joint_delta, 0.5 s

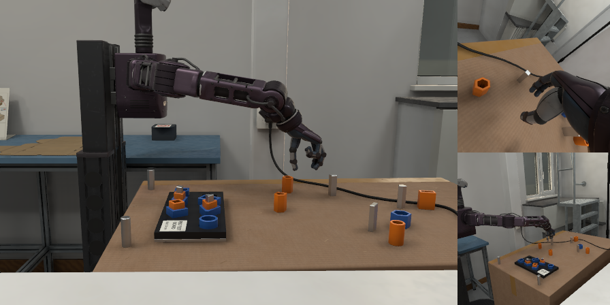R joints 86 70 -96 59 115 -49 -36, 545 -482 97, 1 0 -100, 96 27 1, 41, tips 13 13 105, 20 66 105, 5 66 105, -8 34 55, -18 33 49. Torso joints 682. Base. Camera 332 -1493 321, 2 98 -19, 100 -2 1

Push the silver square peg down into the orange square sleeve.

R502507500510498502502501t500500500i500500500m500500500r500500500l500500500 B537510525
